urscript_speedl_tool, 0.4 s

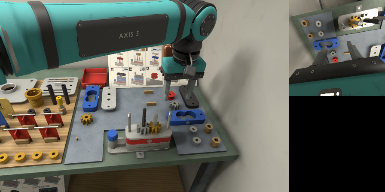R 118 349 445, 0 100 0, -98 0 -18, 60. Camera 512, 3 63 78, 100 -5 0

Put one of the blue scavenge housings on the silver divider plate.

speedl(in_tool([-0.041, -0.091, 0.061, 0.02, 0.00, -1.75]), a=5)
rq_move(109)
